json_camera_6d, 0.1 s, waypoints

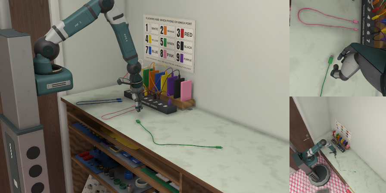R -34 81 1885, 10 96 -26, 12 25 96, 11, tips 18 29 106, 17 66 108, 6 44 74. Base. Camera 732, -1 -95 -32
{"arm": {"position": [-0.034, 0.081, 1.885], "rotation": [-0.987, 0.133, 0.092, 0.123, 0.250, 0.960], "gripper": 0.011, "thumb": [0.018, 0.029, 0.106], "index": [0.017, 0.066, 0.108], "middle": [0.006, 0.044, 0.074]}, "base": [0.000, 0.000, 0.000]}

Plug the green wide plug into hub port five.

{"arm": {"position": [-0.034, 0.081, 1.887], "rotation": [-0.990, 0.129, -0.065, -0.025, 0.290, 0.957], "gripper": 0.011, "thumb": [0.018, 0.028, 0.106], "index": [0.018, 0.066, 0.108], "middle": [0.006, 0.044, 0.074]}, "base": [0.000, 0.000, 0.000]}
